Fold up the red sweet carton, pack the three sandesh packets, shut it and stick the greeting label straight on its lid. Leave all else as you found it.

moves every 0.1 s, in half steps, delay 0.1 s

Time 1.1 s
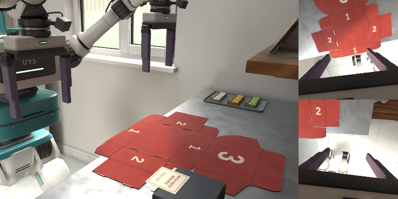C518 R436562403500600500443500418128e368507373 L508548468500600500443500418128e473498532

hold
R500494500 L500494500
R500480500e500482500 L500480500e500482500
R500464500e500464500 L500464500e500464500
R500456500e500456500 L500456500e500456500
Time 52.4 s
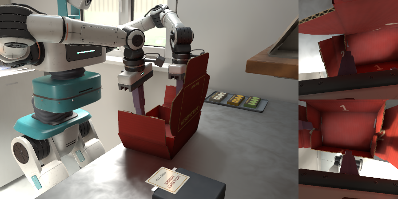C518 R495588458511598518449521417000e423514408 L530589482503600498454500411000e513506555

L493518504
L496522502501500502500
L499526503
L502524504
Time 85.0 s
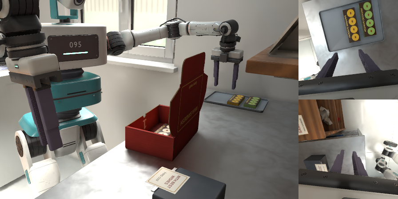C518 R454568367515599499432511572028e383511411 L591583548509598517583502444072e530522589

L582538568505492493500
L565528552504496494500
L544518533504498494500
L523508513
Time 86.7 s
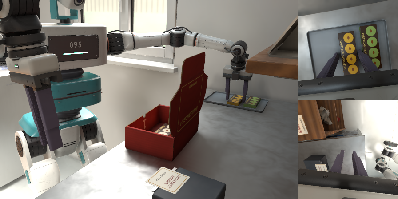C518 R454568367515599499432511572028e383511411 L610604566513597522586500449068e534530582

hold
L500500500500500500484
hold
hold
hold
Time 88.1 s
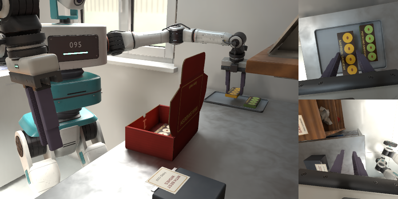C518 R454568367515599499432511572028e383511411 L603591561514597522586499450054e531526589

L402448436
L395458431501498502500
L394468429
L395480423499496503500e503482485
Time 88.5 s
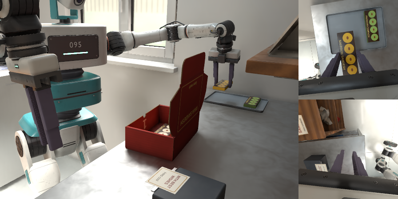C518 R454568367515599499432511572028e383511411 L582580547514596523587499450054e530525592

L395490419e505476475
L393496415e509476464
L393498415501498502500e511474452
L393498415499496503500e510470441
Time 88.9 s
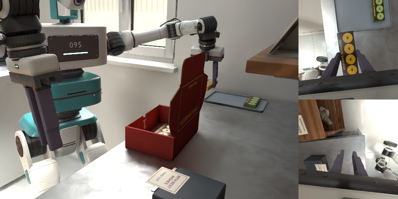C518 R454567367515599499432511572028e383511411 L560578529514596523588499452054e531519584

L397500414e509470430
L405500407499498503500e507468413
L414504398e502468400
L424508388e496474387
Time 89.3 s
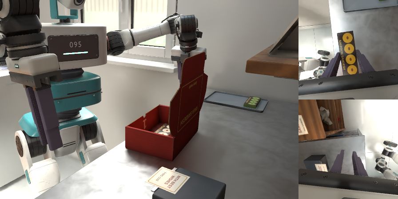C518 R454567367515599499432511572028e383511411 L541577513513596523588499453054e533514572

L434510381499498503500e488480380
L440512380
L442514379
L446518382
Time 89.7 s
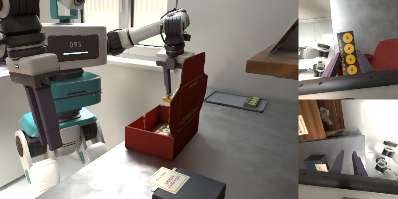C518 R454568367515599499432511572028e383511411 L526579488512596524589500454054e530510546

L450524389
L460538413
L472552438
L484564465
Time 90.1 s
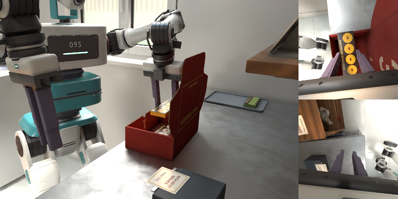C518 R454568366515599499432511572028e383511411 L516584465512596524589500454054e522513523

L493568486
L498556496e501518493
L499542498
L499524498
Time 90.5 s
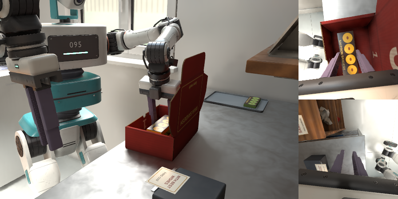C518 R454568367515599499432511572028e383511411 L514598461512596523589500454054e520519517

L500512500
L500504500
L500502500
hold
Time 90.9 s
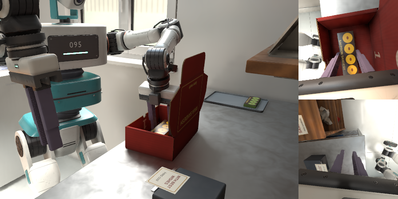C518 R454567367515599499432511572028e383511411 L514601460512597523589500454054e520520517

hold
L500500500
hold
hold
hold
L500500500500500500512
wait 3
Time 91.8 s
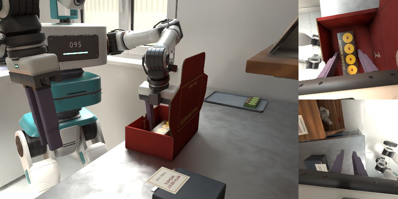C518 R454568367515599499432511572028e383511411 L514601460512597523589500454066e520520517

L500492500
L500476500
L502452504
L505426509500500500503
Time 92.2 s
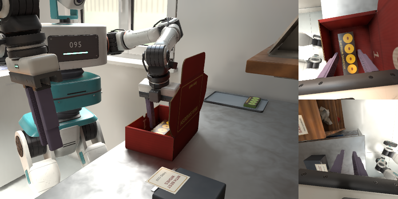C518 R454568367515599499432511572028e383511411 L514597461512597523589500454066e520519517

L511418526502500499500
L528436558505500497500
L541460589506500495500
L552476610506500495500
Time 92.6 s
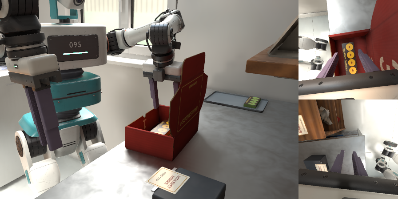C518 R453568367515599499432511572028e383511411 L518582470514596525589499454069e522512524

L558484621508502494500e534486606
L561488624508502494500e528492607
L568490615508500494500e521502602
L585494600510500493500e515512587
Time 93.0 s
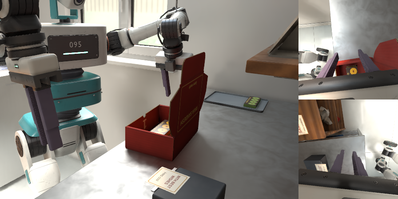C518 R454567367516599499432511572028e383511411 L531579496519594528588497453069e530509547

L602500585511500495500e510516571
L614502574508502494500
L619504569510502493503
L622504567510500493500
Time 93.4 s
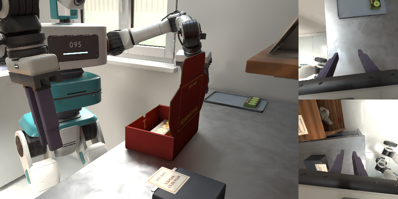C518 R454568367515599499432511572028e383511411 L554578514523591533588496452069e532512565

L624504567509500491500
L624504567507502492500e500510522
L622504567507502492500e500508513
L622506566509502491500e502512504
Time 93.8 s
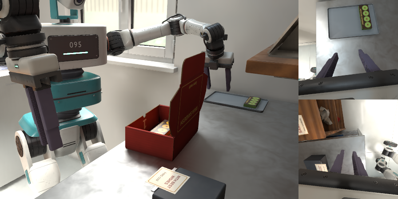C518 R454568367515599499432511572028e383511411 L583579531527588539587495452072e533516572

L622514566509502491500e504516495
L622524566509502491500e508524485
L619532565508502489500e510534479
L616536564506504490500
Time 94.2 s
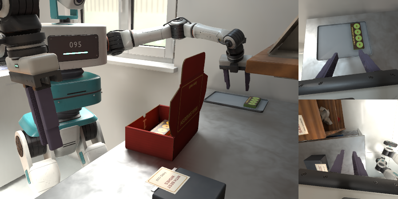C518 R454567367515599499432511572028e383511411 L609584545532584544587493451072e535522569

L604532557507504492500
L580524542505502493500
L552516523504502494500
L525508510
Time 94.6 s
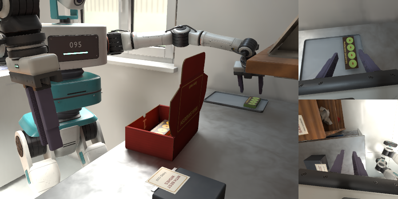C518 R454568367515599499432511572028e383511411 L625590555534581547586492450072e536527561

hold
hold
hold
hold
L502516499
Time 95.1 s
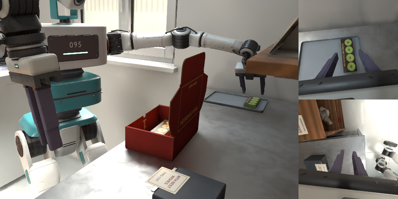C518 R454568367515599499432511572028e383511411 L627590556536581547586491449072e536529559

L500532500
L500546500
L501552502
L501542502
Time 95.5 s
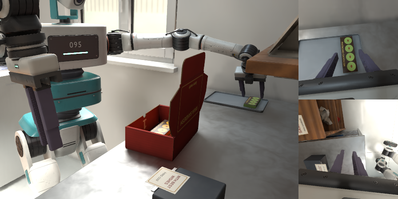C518 R454568367515599499432511572028e383511411 L627598556536581547586491449072e537533558

L502524499
L501510497
hold
hold
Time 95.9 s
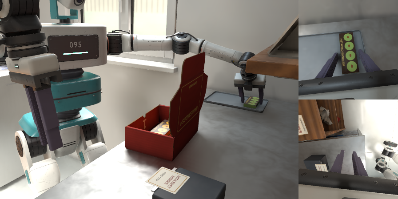C518 R454568367515599499432511572028e383511411 L627603556536581547586491449072e537535557

L500500500500500500480
hold
hold
hold
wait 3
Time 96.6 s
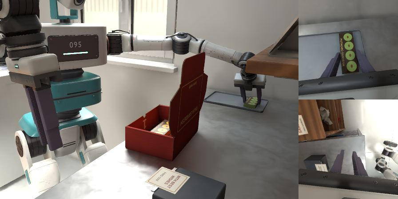C518 R454568367515599499432511572028e383511411 L627603556536581547586491449054e537535557

L500500500500498500497
hold
L500500500500500500500
hold
hold
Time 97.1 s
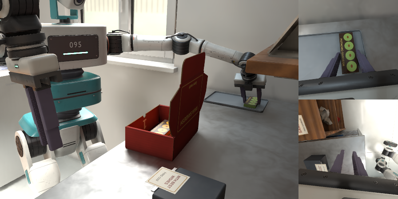C518 R454568367515599499432511572028e383511411 L627603556536581547586491450054e537535557

L500488500
L497474499
L487456496
L470444491
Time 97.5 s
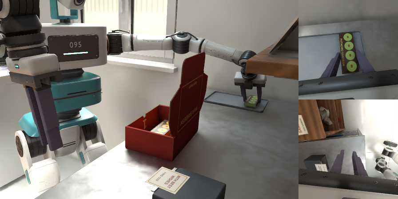C518 R454568367515599499432511572028e383511411 L627600556536581547586491450054e537534558

L444440484
L418442477501498502500
L398448467
L383456461501496502500
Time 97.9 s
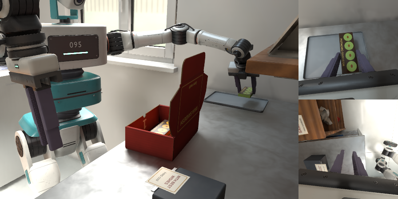C518 R454567367515599499432511572028e383511411 L613586551536581547586491450054e535523573

L377464458502496504500
L376472451e494480510
L378482446503496505500e497480490
L376492442e501482475
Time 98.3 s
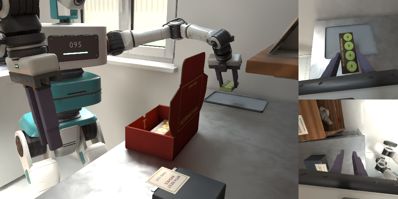C518 R454567367515599499432511572028e383511411 L589579542535580548587492451054e533520578

L376496438503496505500
L378496437501496506500e499472446
L378498434502498508500e494462436
L382498433503498505500e487452423
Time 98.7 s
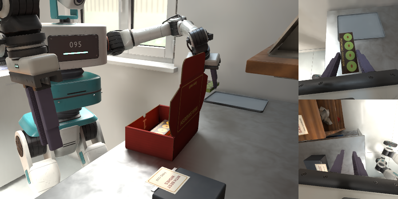C518 R454568367515599499432511572028e383511411 L560577528532581550588495452054e533513567

L391502423503496505500e484458407
L404504410e473458390
L420508393500498504500e466470381
L432508382e461492376
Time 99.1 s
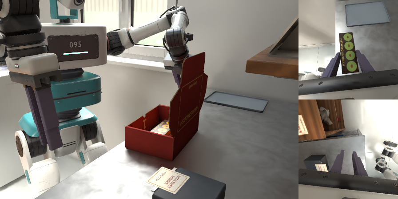C518 R454567367515599499432511572028e383511411 L540577513529580552588497453054e529506551

L437512377e457510376
L440512375499500503500e446516377
L442512375499500503500e426512378
L443514376e416522386
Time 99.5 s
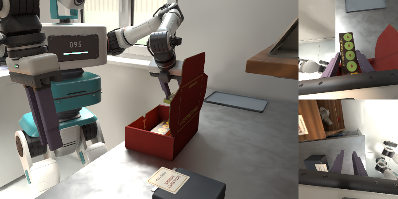C518 R454567367515599499432511572028e383511411 L526579487528581552589499454054e519506523

L447520388498500501500
L456532406
L471546434
L482554460
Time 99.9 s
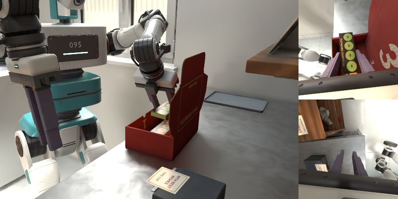C518 R454568367515599499432511572028e383511411 L514584462527581553589500455054e500517498

L492552480
L498544492
L500528500
L500514500
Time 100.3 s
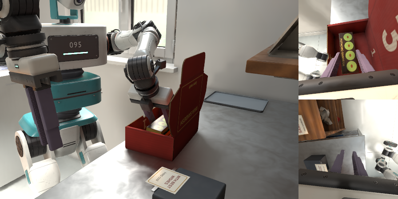C518 R454568367515599499432511572028e383511411 L513594458527581552589500454054e498523496

hold
L500506500501500502500
hold
L500502500
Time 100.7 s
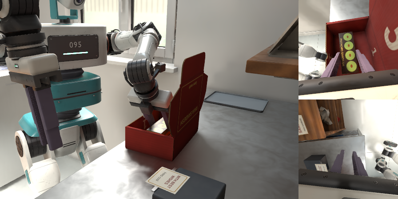C518 R454567367515599499432511572028e383511411 L513595458527581552589499455054e498524496

L500500500500500500500
hold
hold
hold
L500500500500500500512
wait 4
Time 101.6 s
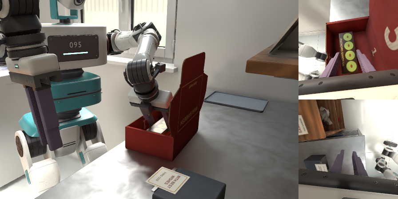C518 R454568367515599499432511572028e383511411 L513596458527581552589499455066e498524496

L500486500
L501466502
L504444512
L507432528501500502503
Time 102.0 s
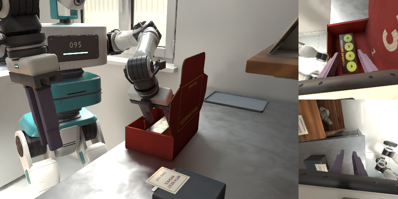C518 R454568367515599499432511572028e383511411 L513592458527581552589499455066e498522496

L515440555
L521456579500500500504
L524468595
L524472600
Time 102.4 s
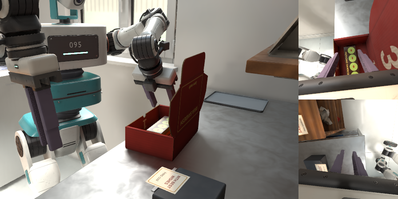C518 R454568367515599499432511572028e383511411 L516580469527581552589499454066e507510507

L519476603e548460590
L510478603e540464590
L499482604e532472589
L491488601e526478586
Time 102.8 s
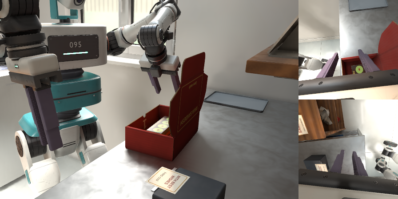C518 R454568367515599499432511572028e383511411 L520574491528581551589499454070e518500527

L490492582
L492494558
L494496532
hold
